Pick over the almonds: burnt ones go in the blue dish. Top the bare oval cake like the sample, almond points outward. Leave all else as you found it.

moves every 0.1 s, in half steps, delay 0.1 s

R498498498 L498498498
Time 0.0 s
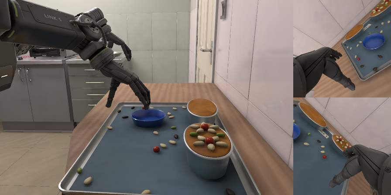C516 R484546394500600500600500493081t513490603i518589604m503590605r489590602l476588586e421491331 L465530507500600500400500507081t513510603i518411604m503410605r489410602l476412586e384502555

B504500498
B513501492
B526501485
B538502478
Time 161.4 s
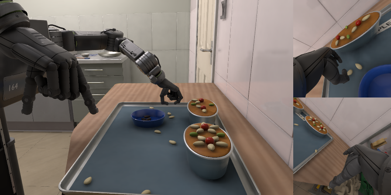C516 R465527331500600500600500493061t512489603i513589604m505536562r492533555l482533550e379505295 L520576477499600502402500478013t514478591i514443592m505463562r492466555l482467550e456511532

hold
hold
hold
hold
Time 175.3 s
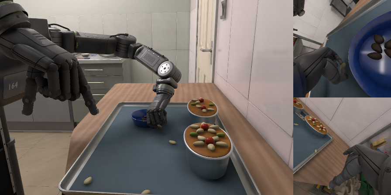C516 R465527331500600500600500493061t512489603i513589604m505536562r492533555l482533550e379504295 L507580435519597483569500572005t514474590i515451591m506463559r492466553l482467548e472516512

L587446565500454500500i501503499l500499499
L590458569500450500500t501497499
L590466571500450498500
L588472569500450498500
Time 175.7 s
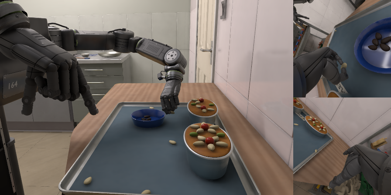C516 R465527331500600500600500493061t512489603i513589604m505536562r492533555l482533550e379504295 L520571444522597487550500586004t514474590i516452592m506463557r492466551l482466546e470511516

L588478567500450498500
L588480567500450500500t500496499r499499499e507488493
L592482571502450500500i500503499m500500499l500500499
L597482574502450500500t500495498i500504498
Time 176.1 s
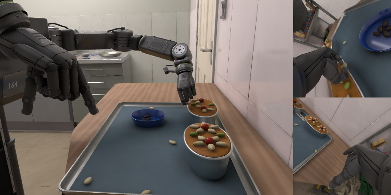C516 R465527331500600500600500493061t512489603i513589604m505536562r492533555l482533550e379504295 L535567455525597494524500597004t515474590i516452592m506463557r492466551l482466546e470510517

L597486574502454498500m500500498r500499498
L590492569500460498500l500499499
L571500556500470498500
L552506539502478498500
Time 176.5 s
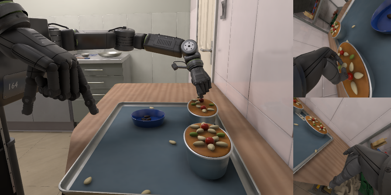C516 R465527331500600500600500493061t512489603i513589604m505536562r492533555l482533550e379504295 L551565467525597501498500600004t515474591i515452592m506463555r491465549l482466545e472510512

L529508523
hold
hold
hold
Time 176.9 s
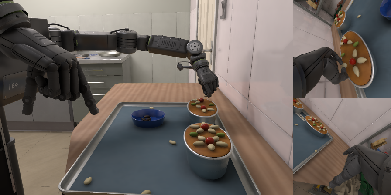C516 R465527331500600500600500493061t512489603i513589604m505536562r492533555l482533550e379504295 L558566473525597503489500599004t515474591i515452592m506463555r491464549l482465545e475512508

hold
L498508500
L498516500
L498522500
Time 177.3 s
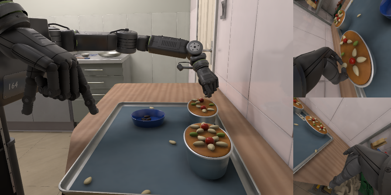C516 R465527331500600500600500493061t512489603i513589604m505536562r492533555l482533550e379504295 L558567473526597504489499599004t515474591i515452592m506463555r491464549l482465545e475512508

L498522500t501496499i501503499
L496518499t500499500i500501500
L496512499t500501500i500499500
L496506501t500502500
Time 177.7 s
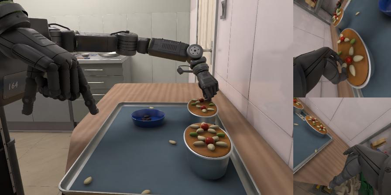C516 R465527331500600500600500493061t512489603i513589604m505536562r492533555l482533550e379504295 L558570473526597504489499599004t515474591i515452592m506463555r491464549l482465545e475514507

Lt500503500i500498500
Lt500503500i500497500
L498498500t500504500i500496500
L498488500t500501500i499495500m500500502r500500502l500500501
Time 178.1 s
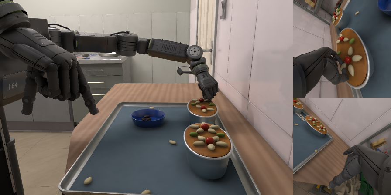C516 R465527331500600500600500493061t512489603i513589604m505536562r492533555l482533550e379504295 L558571473526597504489499599008t515477591i515449592m506463555r491464549l482465545e475514507

L494476501m500500505r500502503l501502502
L479464508500506500500t500499500r500501502l500501502
L460462517500512500500t500499500m500500505r500500502e481474542
L430472531498522500500r500500502l501501502e466474567
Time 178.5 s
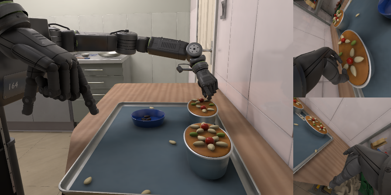C516 R466527331500600500600500493061t512489603i513589604m505536562r492533555l482533550e379504295 L556567474526597503491499600011t515477591i514445592m506463560r492466551l482466547e473512511

L408488541498532500500t500502500i500498500l501501503
L393504548498540500500r500500502
L391516550500544500500r500500502
L393522548500546502500l500500501
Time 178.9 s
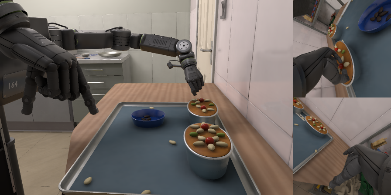C516 R465527331500600500600500493061t512489603i513589604m505536562r492533555l482533550e379504295 L543566479527596499507499600013t515478591i514443592m506463562r492466554l482467549e467509521

L396526545500546502500
L398528545500548502500r500501501
L398528545500548502500e451504544
L396532545498548502500e452502539
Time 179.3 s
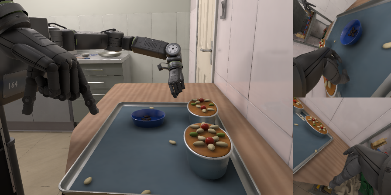C516 R465527331500600500600500493061t512489603i513589604m505536562r492533555l482533550e379504295 L524570487525596492536499593014t515479591i514443592m506463562r492466555l482468550e455511533

L395534548498546502500
L398538545498540502500
L408538541500534502500
L428536531500526502500
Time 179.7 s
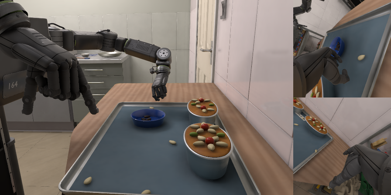C516 R465527331500600500600500493061t512489603i513589604m505536562r492533555l482533550e379504295 L510575494522596486555499584014t515479591i514443592m506463562r492467556l482468550e449512538

L451530521500518500500
L472520511
hold
hold
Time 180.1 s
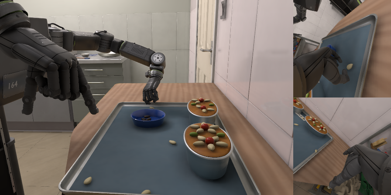C516 R465527331500600500600500493061t512489603i513589604m505536562r492533555l482533550e379504295 L502580497521596484563499578014t515479591i514443592m506463562r492467556l482468550e444513541

hold
hold
L498510500
L498522502
L498530502
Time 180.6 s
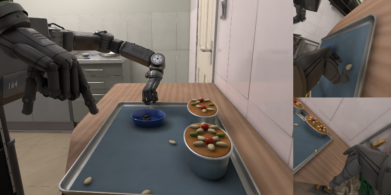C516 R465527331500600500600500493061t512489603i513589604m505536562r492533555l482533550e379504295 L502581497521596484563499578014t515479591i514443592m506463562r492467556l482468550e444513541

L498530500t500497500i500503500
L498524500t500495500i501505500
L498518500i501505500
Li501505500
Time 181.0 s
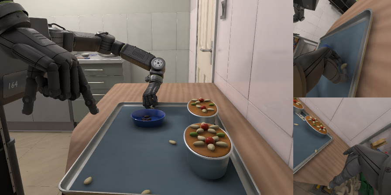C516 R465527331500600500600500493061t512489603i513589604m505536562r492533555l482533550e379504295 L502586497521597484563500578009t515476591i515446592m506463562r492467556l482468550e445514541

Lt500498500i500505500
Li500505500
L498500502t500501500i500501500
L500490502t500499498i500502498r500500499
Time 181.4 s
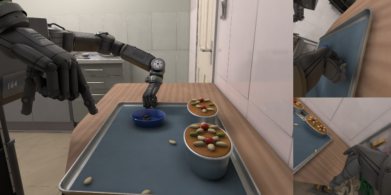C516 R465527331500600500600500493061t512489603i513589604m505536562r492533555l482533550e379504295 L502586497521596484563500578005t515474591i515450592m506463562r492467556l482468550e445515540

L502478500500496500500t500497498i500503498m500500497r500500497l501500498
L513464492500482500500t500498498
L523458484500464500500t500498499i500502500
L536458475500446500500i500502500m500500498r500500498l500500498
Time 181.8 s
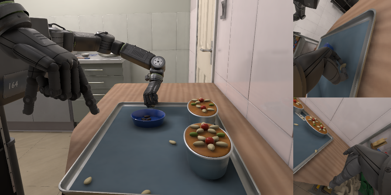C516 R466527331500600500600500493061t512489603i513589604m505536562r492533555l482533550e379504295 L503583497521597485559499581005t514474590i515451591m506463559r492467553l483467548e444514541

L545460467500432500500r500499498
L551464466500424500500t500498500i500503499l500499499e495484505
L553468466500418500500l500499499
L551472466498418498500
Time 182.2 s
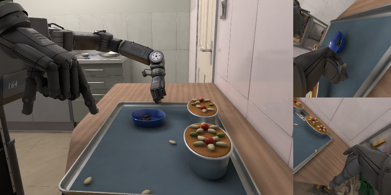C516 R465527331500600500600500493061t512489603i513589604m505536562r492533555l482533550e379504295 L511577492525597495525499597004t514474590i515451592m506463558r492466551l482467547e443512542

L549474467498416498500t501496499i501504498m500500499
L547474467500416498500r500499499
L545476467500416498500i501505498m500500498l500499499
L545478469500416498500t500496499r500499498
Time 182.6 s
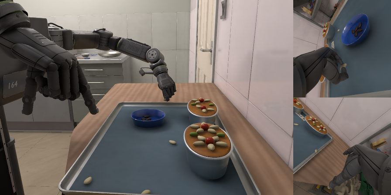C516 R465527331500600500600500493061t512489603i513589604m505536562r492533555l482533550e379504295 L520573487524597509472498596004t515473590i515451592m506463557r492465550l482466546e444510542

L545478469499416496500m500499498l500499499
L545478469499416496500l500500499e540486476
L547478469499416496500i501505497e549486467
L547478469499416496500
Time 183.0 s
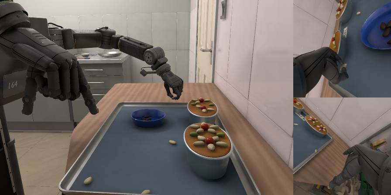C516 R465527331500600500600500493061t512489603i513589604m505536562r492533555l482533550e379504295 L527570482517597518432499573004t515474591i515451592m506462555r492465549l482466545e449508538

L550478471500416498500
L550480471502416498500
L552480472502416498500
L552482470502414498500
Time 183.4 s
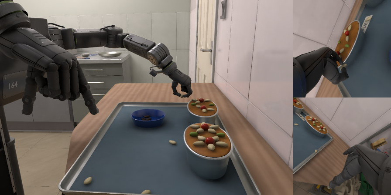C516 R465527331500600500600500493061t512489603i513589604m505536562r492533555l482533550e379504295 L534567478509597523408499540004t515474591i516451592m506462555r492465549l482466544e457507532

L553480470502414498500e577492407
L555484468502414500500e576482393
L559486467502416500500e577470374
L561492467504422499500e569466363
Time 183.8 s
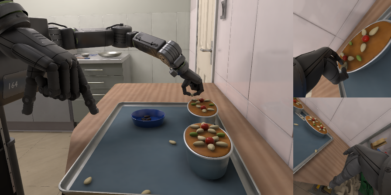C516 R465527331500600500600500493061t512489603i513589604m505536562r492533555l482533550e379504295 L543565473497597525400499493004t515474591i516451592m506462555r492465549l482466544e469506519

L557494469504430499500e558470361
L544504476504446497500e543482380
L529510482502460498500e526494410
L515512491502476498500e514500443
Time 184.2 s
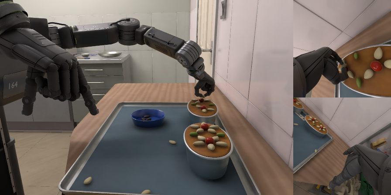C516 R466527330500600500600500493061t512489603i513589604m505536562r492533555l482533550e379504295 L552565468488597523410499457004t515474591i516451592m506462555r492465549l482466544e478501498

Lt500497499
L500502502i501503498
Li500503498m500501501r500500501l501500501
Lm500501502
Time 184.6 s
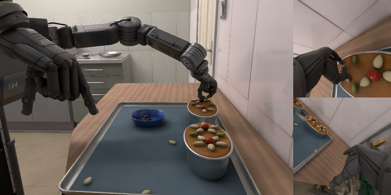C516 R465527331500600500600500493061t512489603i513589604m505536562r492533555l482533550e379504295 L553566467487597522413499450004t515474591i516451592m506462555r492465549l482466544e480501491

hold
L498504502500498500500
L498514502500496500500
L500522502500494500500
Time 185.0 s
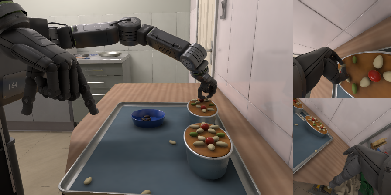C516 R465527331500600500600500493061t512489603i513589604m505536562r492533555l482533550e379504295 L553566467487597522413499450004t515474591i515451592m506463557r492465550l482466545e480501491

L500526502
L500524502t500499500i500502499
L498518502t499500500i500501500
Lt500501500i500499500
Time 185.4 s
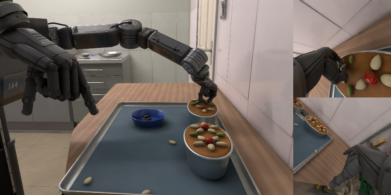C516 R465527331500600500600500493061t512489603i513589604m505536562r492533555l482533550e379504295 L554571467486597522415499448004t515474591i515451592m506463557r492465550l482466545e481504489

Lt500502500i500498500
Lt501503500i500497500
L498502502t500503500i499496500
L498494502t500503500i499495501
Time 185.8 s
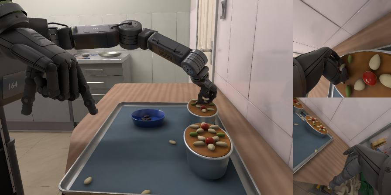C516 R465527330500600500600500493061t512489603i513589604m505536562r492533555l482533550e379504295 L553571467486597522415500448007t515476591i515450591m506463557r492465550l482466545e481505489

L498482500i499495501
L494470489498508498500i499496501e498466498
L486462468496524499500t500499500i500498500m500500502r500500502l500500501
L477464443493542497500t500498500m500500504r500502503l500501503
